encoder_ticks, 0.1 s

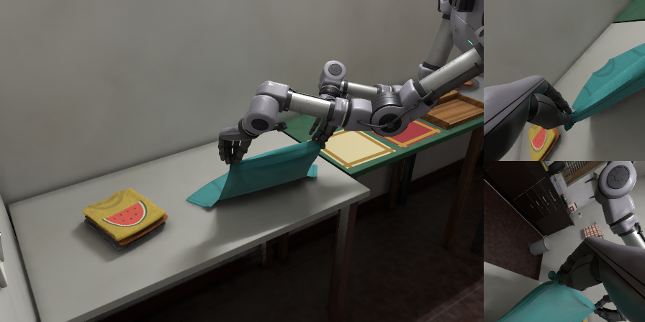R joints 6 -7 94 -133 89 70, 439 10 1021, 39 30 -87, -30 94 19, 0, tips 12 42 125, 21 51 126, 5 52 126, -11 47 122, -28 48 110. L joints 42 -5 60 22 -70 -57, 691 149 1021, 17 6 -98, -58 81 -5, 0, tips 14 -41 125, 21 -56 127, 5 -52 127, -11 -47 122, -28 -49 109. Torso joints 615. Base. Camera 539 1263 1703, 10 -85 -52, -99 -11 -2
2119,1969,3122,530,3063,2841,0,12,42,125,21,51,126,5,52,126,-11,47,122,-28,48,110,2524,1989,2730,2302,1253,1403,0,14,-41,125,21,-56,127,5,-52,127,-11,-47,122,-28,-49,109,615,0,0,2048

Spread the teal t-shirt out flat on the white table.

2117,1970,3117,531,3058,2837,0,21,83,101,19,26,113,5,38,119,-10,47,122,-28,49,109,2523,1990,2726,2303,1258,1400,0,22,-84,100,19,-31,114,5,-36,118,-10,-47,122,-28,-49,109,641,0,0,2048
